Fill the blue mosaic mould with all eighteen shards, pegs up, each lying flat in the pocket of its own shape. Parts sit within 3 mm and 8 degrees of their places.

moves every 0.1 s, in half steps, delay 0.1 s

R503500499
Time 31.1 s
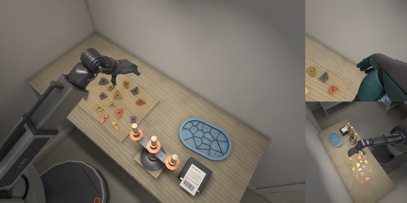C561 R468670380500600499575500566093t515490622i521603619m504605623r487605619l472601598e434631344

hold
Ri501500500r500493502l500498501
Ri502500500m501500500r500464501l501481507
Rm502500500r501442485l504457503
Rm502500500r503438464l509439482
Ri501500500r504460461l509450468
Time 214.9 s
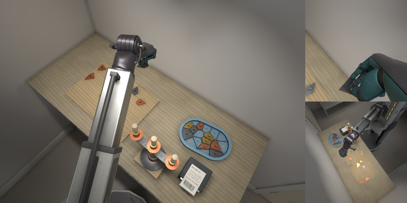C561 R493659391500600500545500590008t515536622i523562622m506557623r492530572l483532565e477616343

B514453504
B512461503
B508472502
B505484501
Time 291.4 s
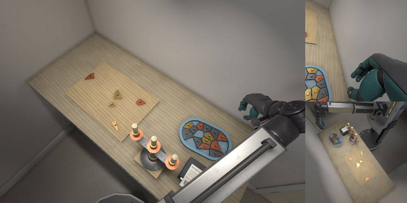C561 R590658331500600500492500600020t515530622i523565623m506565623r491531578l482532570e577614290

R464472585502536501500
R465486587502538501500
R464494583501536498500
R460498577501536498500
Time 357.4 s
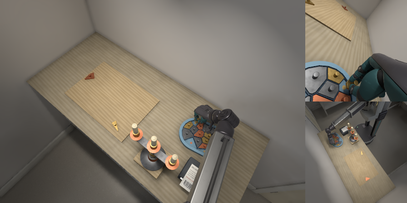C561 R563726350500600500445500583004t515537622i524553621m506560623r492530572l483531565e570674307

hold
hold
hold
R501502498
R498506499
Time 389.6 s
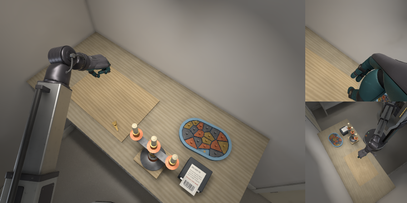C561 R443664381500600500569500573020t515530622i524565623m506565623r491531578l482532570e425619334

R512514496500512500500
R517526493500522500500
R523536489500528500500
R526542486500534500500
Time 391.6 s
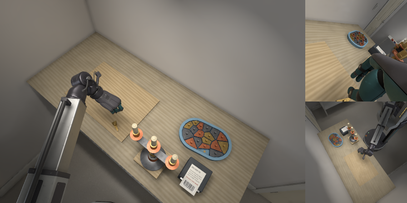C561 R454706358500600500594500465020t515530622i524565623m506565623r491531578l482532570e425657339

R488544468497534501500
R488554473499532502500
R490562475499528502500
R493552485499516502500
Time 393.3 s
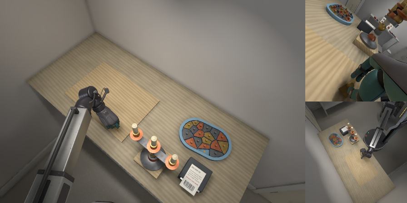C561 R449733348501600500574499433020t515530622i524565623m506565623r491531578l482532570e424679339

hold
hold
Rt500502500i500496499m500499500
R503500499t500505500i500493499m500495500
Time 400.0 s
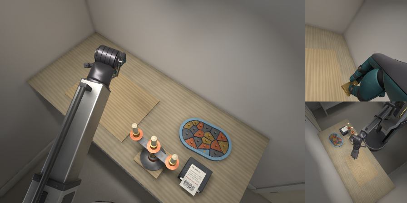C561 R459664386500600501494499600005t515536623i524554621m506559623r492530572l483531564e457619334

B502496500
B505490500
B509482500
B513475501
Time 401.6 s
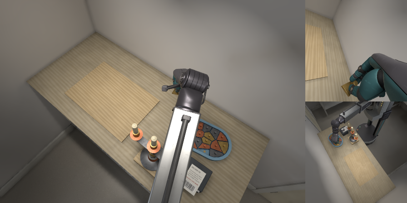C561 R531664359500600500494499600005t515536623i524554621m506559623r492530572l483531564e526619309

B529444501
B526448501
B524454501
B522459501
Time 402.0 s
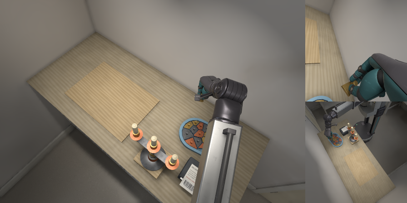C561 R556664351500600501493499600005t515536623i524554621m506559623r492530572l483531564e552619301

B519464501
B515471500
B511477500
B507485500
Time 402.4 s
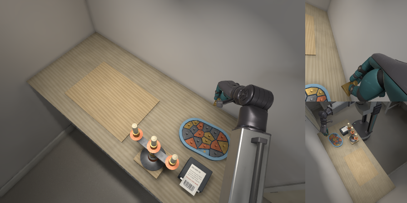C561 R571664345500600501493499600005t515536623i524554621m506559623r492530572l483531564e569619295

B504492500
hold
hold
hold
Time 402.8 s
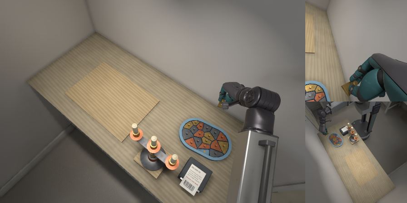C561 R574664344500600500493500600005t515536623i524554621m506559623r492530572l483531564e573619293

hold
R503500497
R500508500500496500500
R499520502500490500500
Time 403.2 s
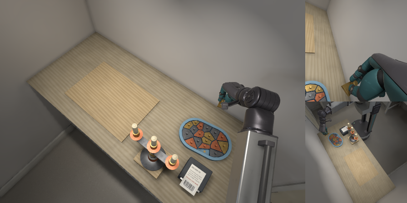C561 R574664344500600500493500600005t515536623i524554621m506559623r492530572l483531564e573619293

R496540501500480500500
R492556499500472500500
R491564497499468502500
R491568495499466502500
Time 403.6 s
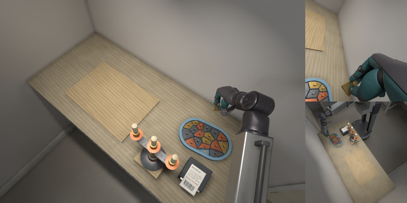C561 R572674344500600500476500597005t515536623i524554621m506559623r492530572l483531564e575627294

R491570490500466500500
R492570487500466500500
R493570483500464500500
R494570481500464500500
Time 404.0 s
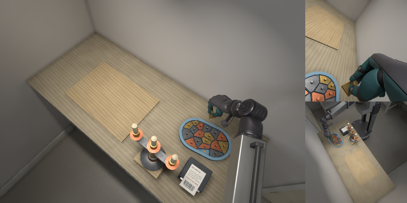C561 R569690342500600500451500587005t515536623i524554621m506559623r492530572l483531564e578640296

R493566476499466502500
R494564475499466502500
R495562471500466500500
R496556469500466500500t500505498
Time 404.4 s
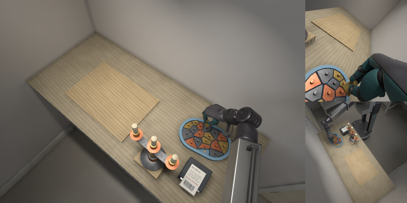C561 R568705337500600500430500571005t515536623i524554621m506559623r492530572l483531564e582653296

R499548466500466500500
R499540466498466499500
R500532464497464501500
R503524463499464502500
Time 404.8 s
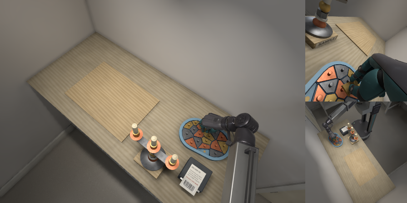C561 R567715330500600500413500550005t515536622i524554621m506559624r492530572l483531564e584663295

R505518462500466500500
R504512463498466499500
R506508464498466499500
R511508463498466499500
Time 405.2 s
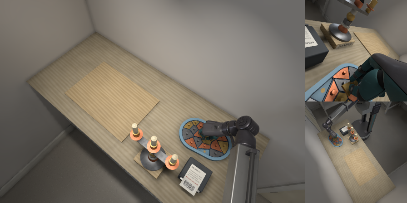C561 R567719322500600501404500528005t515536622i524554621m506559624r492530572l483531564e587667294

R513506462498466499500
R513506462499466502500
R515518465499468502500
R514532471498472499500
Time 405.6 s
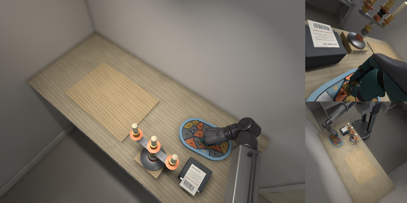C561 R569721314499600501400499502005t515536622i524554621m506559624r492530572l483531564e589669294

R510532482498482499500
R505526491
R503516497
R503506499
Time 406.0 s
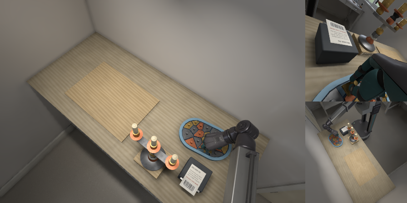C561 R571727310499600500401499488005t515536622i524554621m506559624r492530572l483531564e590674294

R502502501
hold
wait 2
R501500498
R499506497500498500500
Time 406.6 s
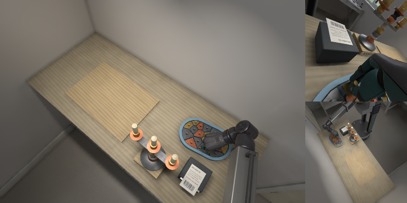C561 R571728310499600500401499488005t515536622i524554621m506559624r492530572l483531564e590675294

R497508497
R496508499500498500500
R498510499
R503510499
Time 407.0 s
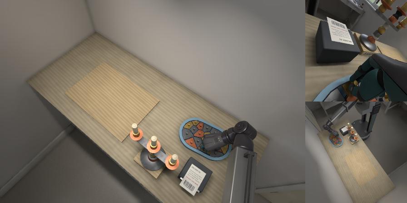C561 R571730310500600500401500487005t515536622i524554621m506559624r492530572l483531564e589677294

R503510499
R503510499
R502510501
R502510501
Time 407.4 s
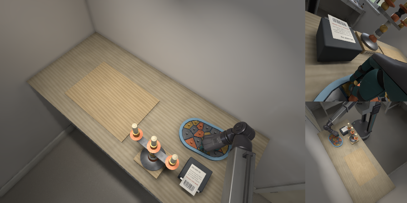C561 R570733310500600500401500487005t515536622i524554621m506559624r492530572l483531564e589679294

R501510498
R501510498
R503506499
hold
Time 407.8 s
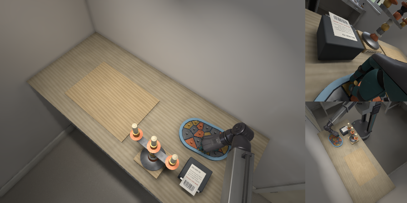C561 R570735310500600500401500487005t515536622i524554621m506559624r492530572l483531564e589681294

Rt500503499m500496498
hold
Rm500497499
Rt500501500m500499500r500500499
Rt500501500i500501500m500501500r500500499
Rt500499500r499500500
Rm500501500r499500500
Rt500499500i500501501m500501500r500500499
Rt500498500i500503501m500503500r500500499
Rt500494500i500508502m500506500r500500501l500500501
Ri500509502r500501503l500500502
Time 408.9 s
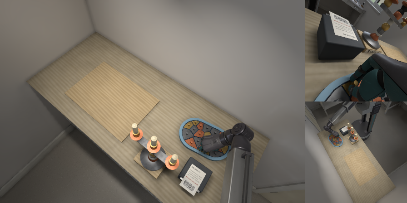C561 R570735309500600500401500487009t515535622i524556621m507561623r492530573l483531565e589681294

Rt500497500m500503500
Rr500501503l500501502
Rr500501502l500501502
Rr500501502l500501504
hold
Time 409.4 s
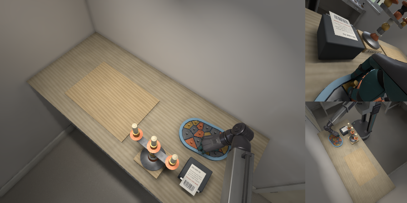C561 R570735310500600500401500487020t515530622i524565623m507566623r492531577l482532568e589681294

hold
R502488501
R502472501501500498500
R501452503501506498500
R501436509500514500500m500499500
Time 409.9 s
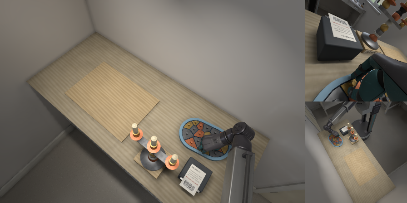C561 R570733310500600500401500487020t515530622i524565623m507566623r492532578l482532570e589679294

R502446518499524502500t500497500i500503500m500502500
R502472524499532502500t500493500i500507500m500506500
R505488527500536500500t500490500i500510500m500510500
R508488526502536501500t500490499i500510499m500509499
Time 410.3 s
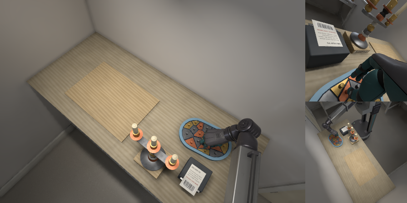C561 R570722313500600500400500504025t515528622i524567623m507568624r492532578l482532570e589670293

R510486525502536501500i500506499
R515486524502536501500
R517486523500536500500
R520484522500536500500
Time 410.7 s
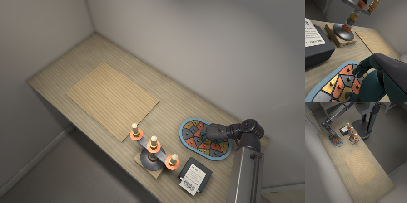C561 R572719320500600500405500532043t515518622i524576623m507576623r492532578l482532570e591668291

R524474515503534499500
R530464506503530499500
R529450483
R529434459500498500500
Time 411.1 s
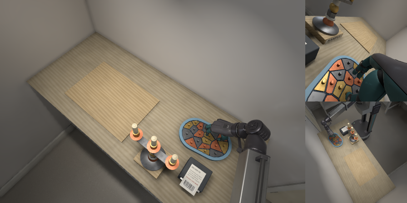C561 R577714323500600500416500555044t515518621i524577623m507577623r492532578l482532570e593663288

R521442459500492500500
R512462472500492500500
R507482486
R504494495
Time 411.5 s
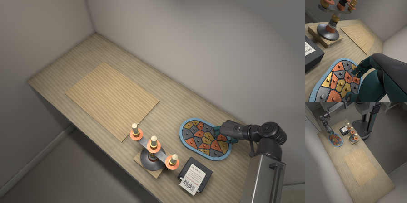C561 R581702316501600500415500552044t515518621i524577623m507577623r492532578l482532570e596653282

hold
hold
hold
hold
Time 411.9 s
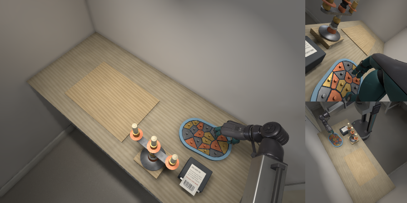C561 R582702315501600500414500552044t515518621i524577623m507577623r492532578l482532570e597652281

hold
hold
hold
hold
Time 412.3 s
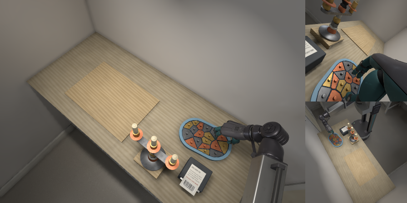C561 R582702315501600500414500552044t515518621i524577623m507577623r492532578l482532570e597652281

done
